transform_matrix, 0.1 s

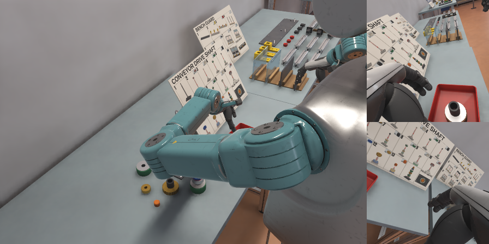R 404 -339 213, 0 0 -100, 100 0 0, 96, tips 15 -12 123, 21 106 124, 4 106 125. L 489 -43 138, -23 -33 -92, -82 57 0, 67, tips 15 -6 125, 24 -88 126, 6 -89 126. Base. Camera -194 554 844, 69 -39 -61, -54 -84 -6
right matrix: 0.000 1.000 0.000 0.404 1.000 0.000 0.000 -0.339 0.000 0.000 -1.000 0.213; gripper: 0.096; thumb: 0.015 -0.012 0.123; index: 0.021 0.106 0.124; middle: 0.004 0.106 0.125
left matrix: -0.527 -0.818 -0.230 0.489 -0.750 0.575 -0.329 -0.043 0.401 -0.001 -0.916 0.138; gripper: 0.067; thumb: 0.015 -0.006 0.125; index: 0.024 -0.088 0.126; middle: 0.006 -0.089 0.126
base: 0.000 0.000 0.000

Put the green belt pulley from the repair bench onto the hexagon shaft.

right matrix: 0.000 1.000 -0.001 0.404 1.000 0.000 0.000 -0.338 0.000 -0.001 -1.000 0.213
left matrix: -0.456 -0.866 -0.206 0.494 -0.792 0.501 -0.350 0.002 0.406 0.004 -0.914 0.174; thumb: 0.016 -0.006 0.125
